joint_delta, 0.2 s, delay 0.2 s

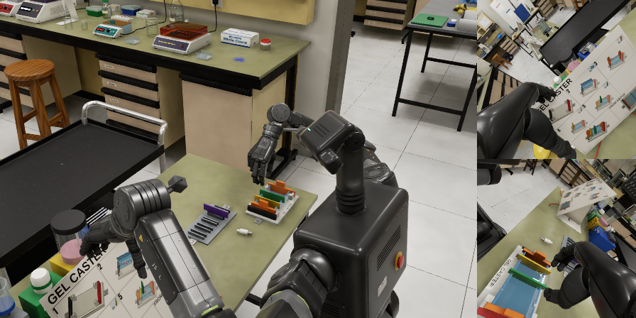R joints 74 57 -44 97 115 -93 -53, 454 -248 107, -3 7 -100, -7 99 7, 40, tips 15 18 125, 24 73 125, 6 73 126, -10 40 64, -22 39 59. L joints 49 117 0 107 116 -84 16, 339 437 334, 0 0 -100, -100 0 0, 96, tips 15 12 123, 21 -106 124, 4 -106 125, -13 -107 122, -28 -104 102. Torso joints 174. Base. Camera -233 829 975, 50 -68 -53, -80 -60 1

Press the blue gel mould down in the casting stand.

R559480514478518450541510t500497500i500507500m500506500r500500501l500500500 B500500500
